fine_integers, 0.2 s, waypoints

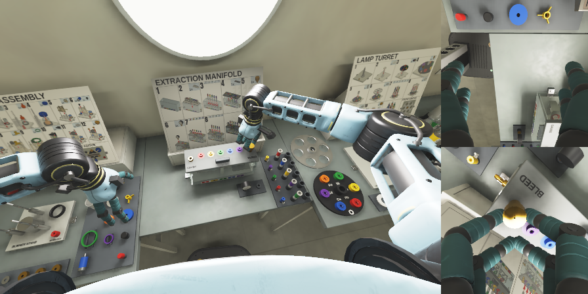R 512 -149 170, 0 0 -100, -71 70 0, 17, tips 18 -16 131, 19 17 131, -19 5 128, -19 -5 128. L 314 275 219, 0 -1 -100, 100 10 0, 112, tips 19 66 131, 19 -66 131, -19 -66 131, -19 66 131. Base. Head -5 55. Camera 126 -6 717, 57 -5 -82, -9 -100 0
51229,-14868,16996,12070,-28970,8,1693,1849,-1620,13053,1857,1694,13146,-1857,457,12787,-1857,-493,12757,31387,27489,21880,21045,23253,-31,11170,1890,6588,13147,1857,-6565,13111,-1857,-6559,13118,-1857,6605,13102,0,0,0,-890,9613

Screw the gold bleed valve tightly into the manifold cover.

51416,-15126,17039,9280,-29969,7,207,1873,1211,11451,1857,-2550,10219,-1857,-2587,10376,-1857,2470,10409,31353,27497,21892,21047,23257,-13,11170,1887,6583,13151,1857,-6529,13191,-1857,-6516,13201,-1857,6575,13123,-24,13,2,-918,9603
